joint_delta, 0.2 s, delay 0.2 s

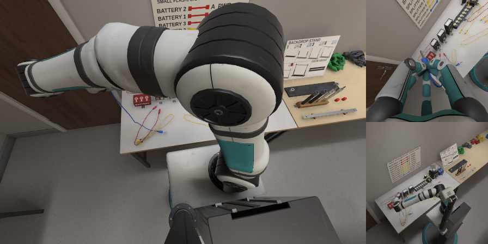R joints -63 13 102 -50 71 -74, 454 374 1306, 66 -30 -69, -64 26 -73, 6, tips 0 -9 144, 10 -4 145, 8 9 145, -8 9 144, -10 -3 145. Torso joints 816. Base. Camera 3 179 1741, 44 -8 -90, -17 -99 0

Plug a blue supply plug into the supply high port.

R485477445476506423513t500520485i470510473m479474473r520475474l530510473
